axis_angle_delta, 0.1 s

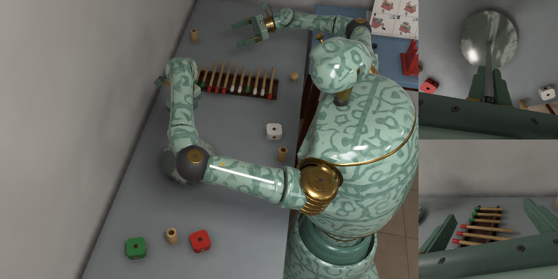R 634 -442 190, 79 55 -26, 57 -82 0, 110. L 571 103 239, 0 0 -100, -24 -97 0, 12. Base. Camera 88 864 1232, 29 -56 -77, -89 -45 -1

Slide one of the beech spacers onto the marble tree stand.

right position: -0.1 0.1 0.1; rotation: -0.51 -0.86 0.07 0.1
left position: -0.3 0.1 -0.2; gripper: 3.6
base: 0.0 0.0 0.0
